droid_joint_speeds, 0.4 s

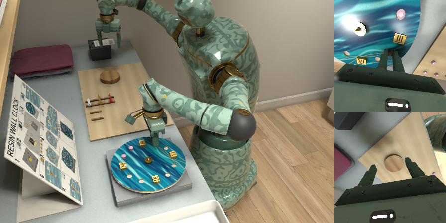R joints 145 62 -102 108 -115 129 -66, 502 -321 163, 1 0 -100, -92 40 -1, 80. L joints 138 70 -107 124 140 -113 90, 461 314 66, -1 0 -100, 0 -100 0, 14. Torso joints 128. Base. Camera 675 1110 820, -25 -76 -60, -95 31 1

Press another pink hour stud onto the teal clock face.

[0.00, 0.00, 0.00, 0.00, 0.00, 0.00, 0.00, 0.27, 0.01, -0.01, 0.01, 0.00, 0.02, -0.01, 0.01, 0.75, 0.001, 0.000, 0.000, 0.000]
